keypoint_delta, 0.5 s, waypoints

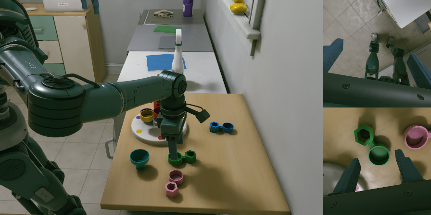R 41 519 578, 9 100 -2, -27 1 -96, 60. L -306 262 1176, 0 100 0, 61 0 -80, 110. Base. Camera 573, 0 55 84, 100 0 0

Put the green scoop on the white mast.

R498538499499499500501499500 B500500500
